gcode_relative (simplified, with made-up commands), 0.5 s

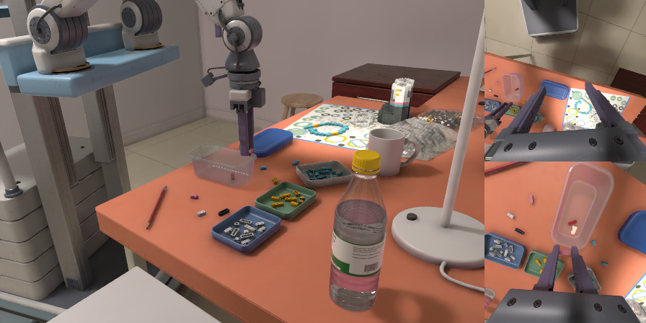R 764 -214 846, 1 0 -100, 2 100 0, 24. L 597 110 1062, 0 0 -100, 0 100 0, 80. Camera 1021 -972 1173, -31 86 -41, 95 32 -4

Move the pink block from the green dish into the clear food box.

T1 G91 G1 X-69.8 Y22.1 Z1.5 A0.0 B0.2 C17.9 S19.3
